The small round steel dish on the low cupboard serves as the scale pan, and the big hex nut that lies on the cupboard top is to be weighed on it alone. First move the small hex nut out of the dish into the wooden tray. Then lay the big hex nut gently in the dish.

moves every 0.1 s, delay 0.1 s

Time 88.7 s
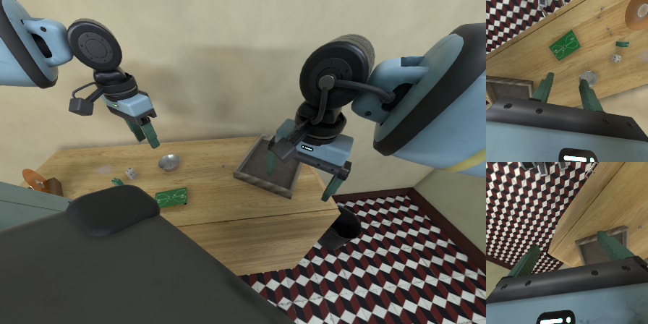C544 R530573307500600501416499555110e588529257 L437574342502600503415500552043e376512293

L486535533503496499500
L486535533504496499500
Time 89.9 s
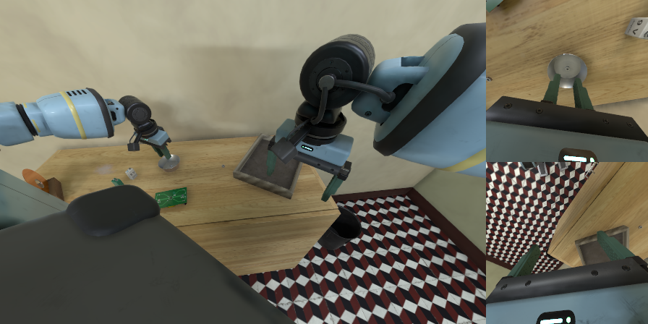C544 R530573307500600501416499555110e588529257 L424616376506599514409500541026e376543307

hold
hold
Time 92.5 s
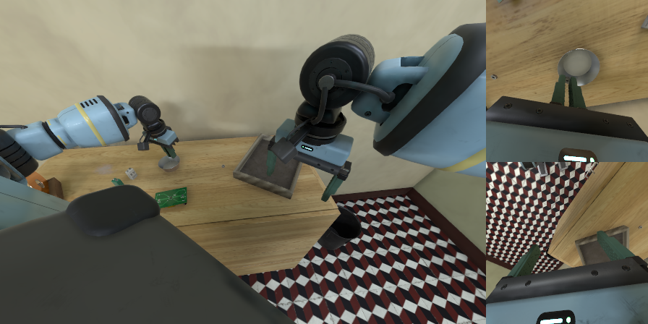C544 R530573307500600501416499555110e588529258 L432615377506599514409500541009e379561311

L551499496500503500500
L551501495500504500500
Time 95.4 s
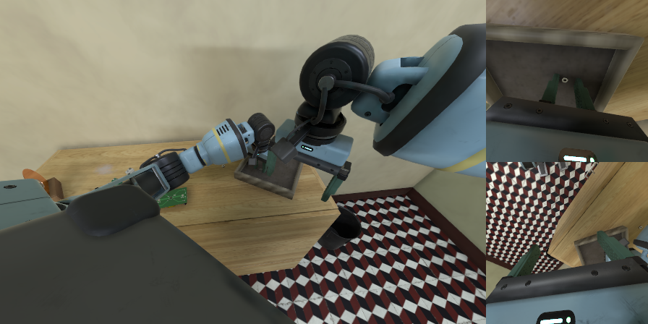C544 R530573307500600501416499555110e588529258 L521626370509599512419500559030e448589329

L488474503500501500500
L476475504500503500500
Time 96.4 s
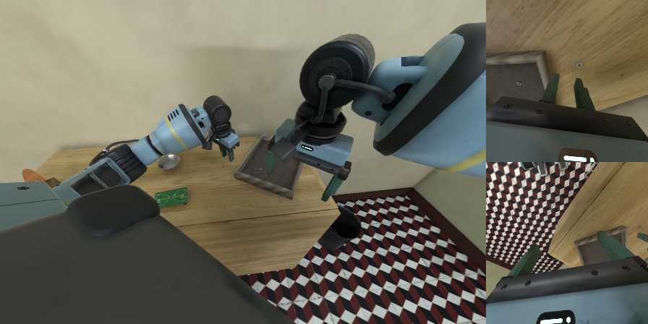C544 R530573307500600501416499555110e588529257 L486616375510599511428500569030e417583329

L489525501
L496518500
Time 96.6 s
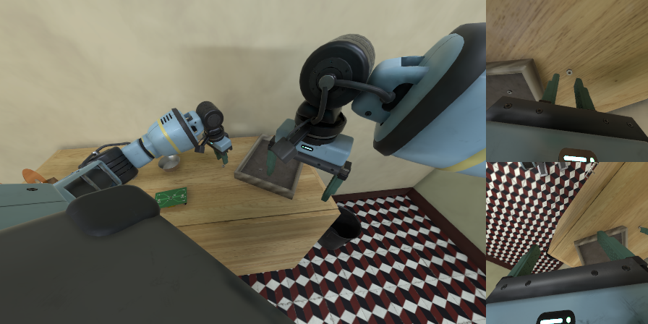C544 R530573307500600501416499555110e588529257 L482620376511599511430500571030e412584327

L500510500
hold
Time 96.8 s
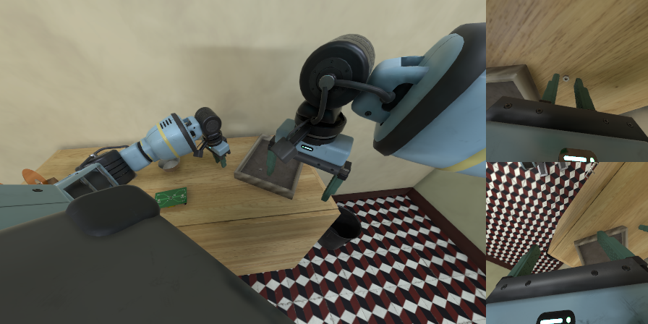C544 R530573307500600501416499555110e588529257 L480626376511599511430500572030e411585325

hold
hold
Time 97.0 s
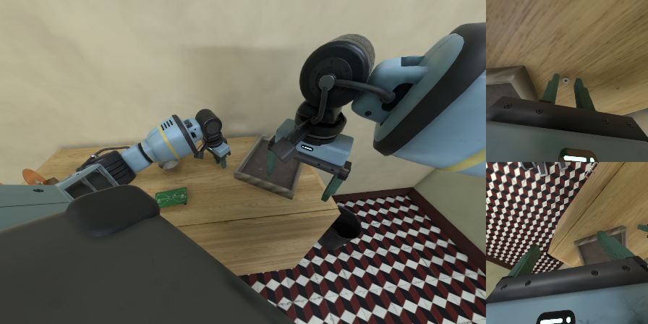C544 R530573307500600501416499555110e588529257 L480627376511599511430500571030e412585325

L505503503
L508506507
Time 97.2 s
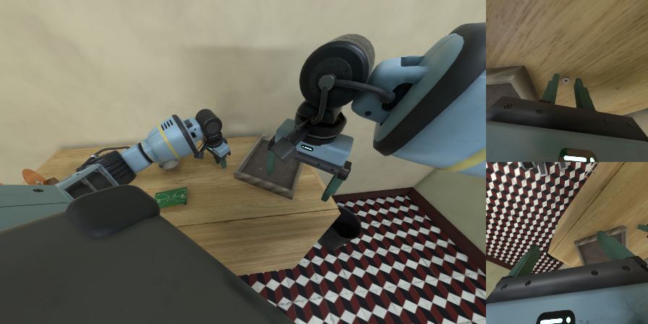C544 R530573307500600501416499555110e588529258 L480627376511599511430500571030e412585325

L506507505
L502506502
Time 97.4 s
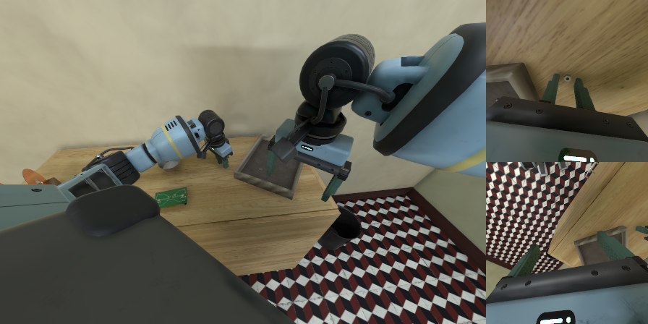C544 R530573307500600501416499555110e588529257 L482628378511599511430500572030e414586326

L500505500
L500504500
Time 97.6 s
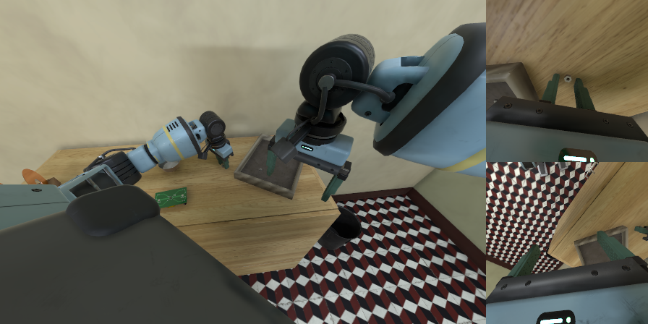C544 R530573307500600501416499555110e588529257 L482630378511599511430500571030e415586326

hold
hold
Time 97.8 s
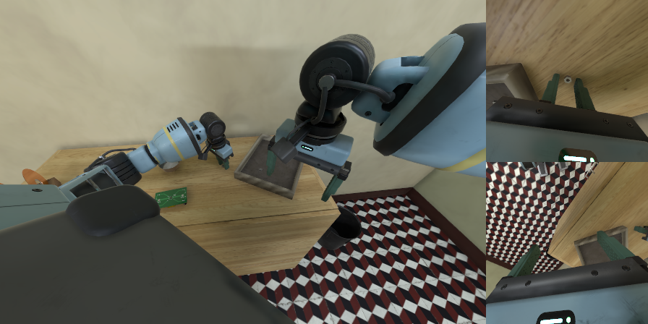C544 R530573307500600501416499555110e588529258 L482630378511599511430500571030e415587326

L500500500
L500499500500500500470
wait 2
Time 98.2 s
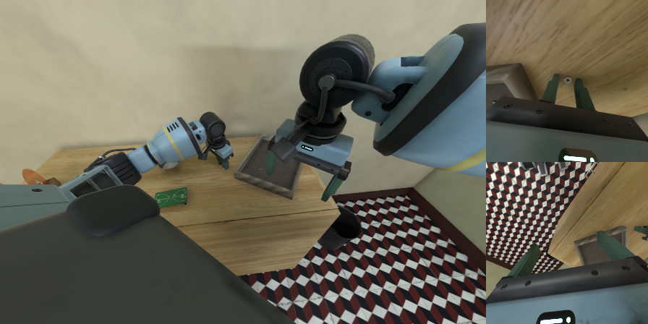C544 R530573307500600501416499555110e588529257 L482630378511599511430500572026e415587326

hold
L500498500
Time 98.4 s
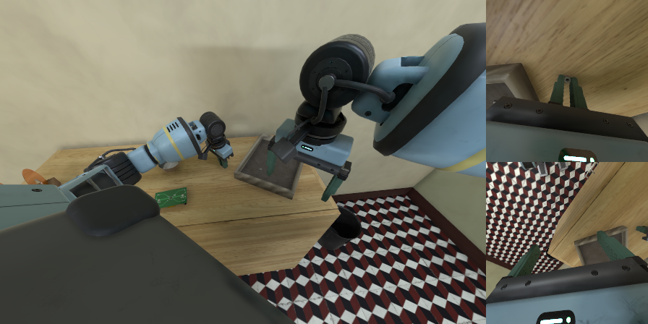C544 R530573307500600501416499555110e588529257 L482630378511599511430500571012e415587326

L500489500
L499478500
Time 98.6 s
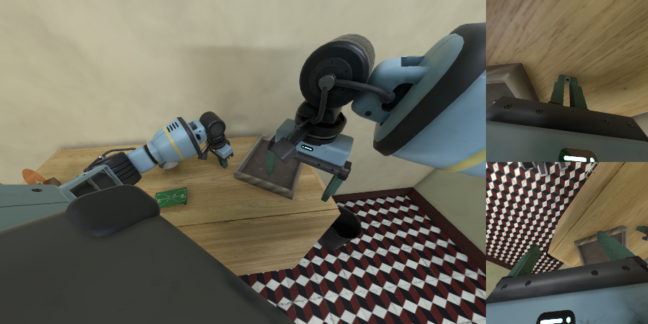C544 R530573307500600501416499555110e588529257 L482630378511599511430500571012e415586326

L492470500
L482467500
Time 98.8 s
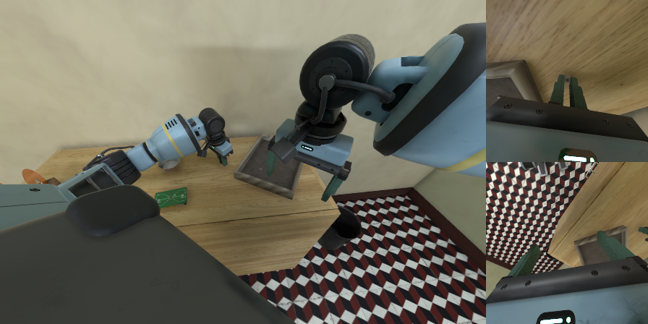C544 R530573307500600501416499555110e588529257 L482625378511599511430500571012e414585327

L468473501
L457484501
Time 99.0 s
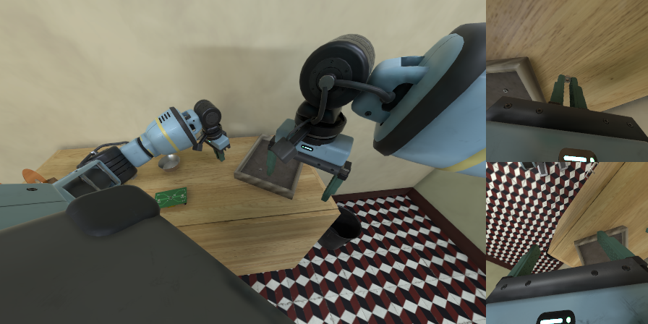C544 R530573307500600501416499555110e588529257 L478618378511599511430499571012e411582327

L451493500e460480486
L449497500
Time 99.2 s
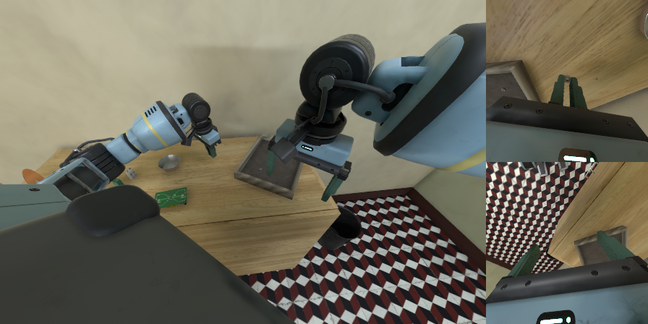C544 R530573307500600501416499555110e588529257 L469614378511599511430499571012e404578325

L449498500
L448499500
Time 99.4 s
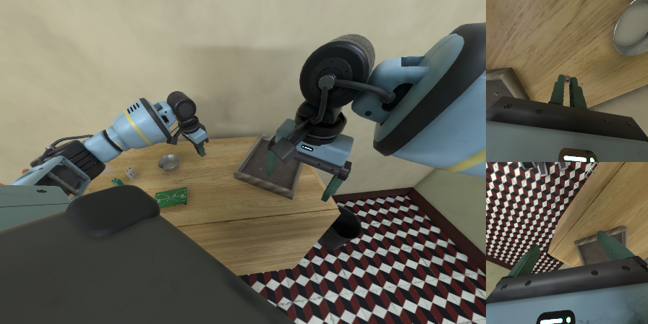C544 R530573307500600501416499555110e588529257 L458613378511599511430500571012e395573321

L449500500
L450501500
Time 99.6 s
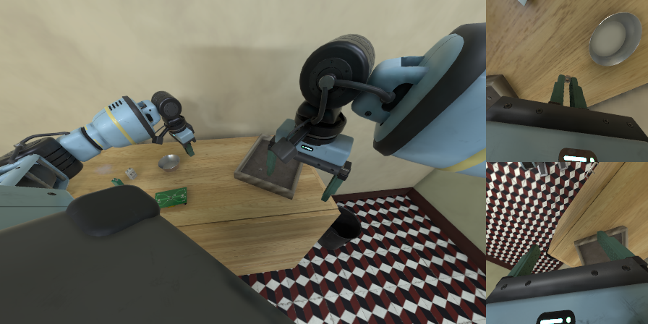C544 R530573307500600501416499555110e588529257 L446613378511599511430500572012e387568317

L456505500
L464510500
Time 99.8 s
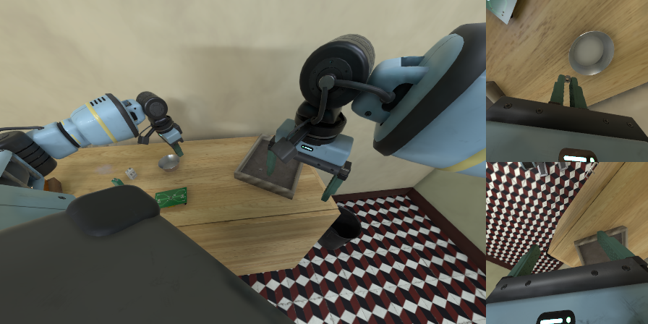C544 R530573307500600501416499555110e588529257 L435614378511599510430500572012e381560312

L478514500501500500500
L491515500
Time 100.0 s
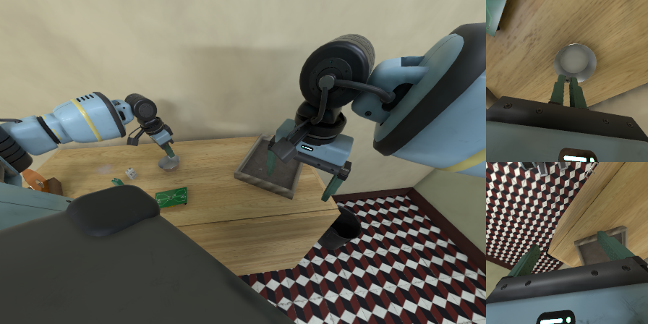C544 R530573307500600501416499555110e588529258 L429615378511599510430500572012e377553310

L498510500500500500500
hold
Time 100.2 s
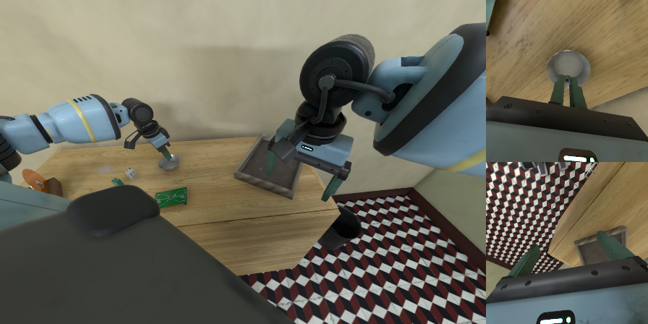C544 R530573307500600501416499555110e588529258 L425620378511599511430500571012e377552309

hold
hold
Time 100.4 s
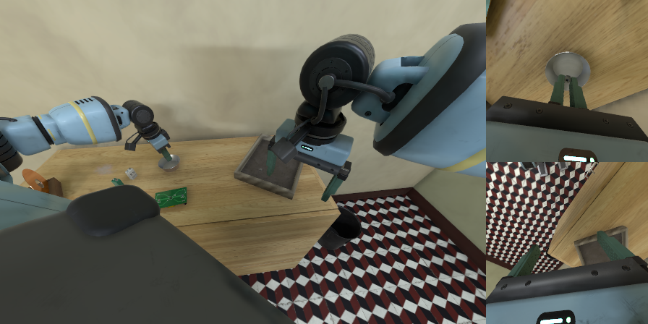C544 R530573307500600501416499555110e588529257 L425620378511599511430500571012e377552309

hold
hold
L500507500
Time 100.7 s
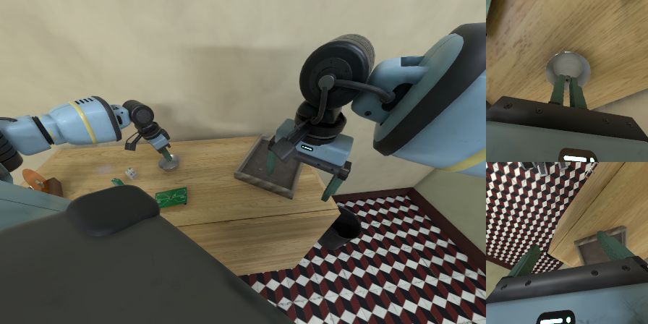C544 R530573307500600501416499555110e588529258 L425620378511599511430500571012e377552309

L500514499
L500518499
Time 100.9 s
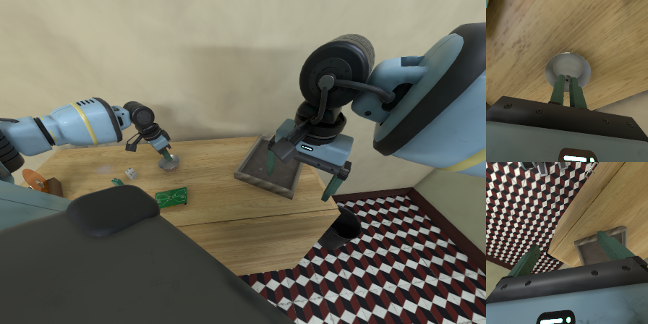C544 R530573307500600501416499555110e588529258 L425622378511599510430500571012e377553309

L499516500
L499513500
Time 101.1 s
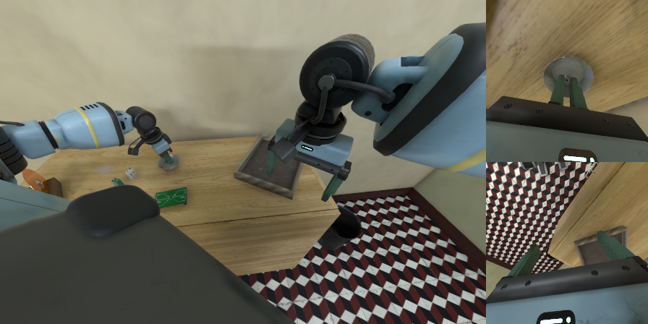C544 R530573307500600501416499555110e588529257 L425626378511599510430500572012e377554309

L500510500
L500507500
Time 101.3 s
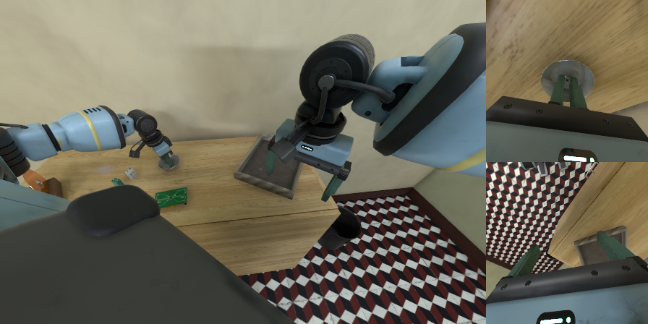C544 R530573307500600501416499555110e588529257 L425629378511599511430500571012e377556309

L500504500
L500502500
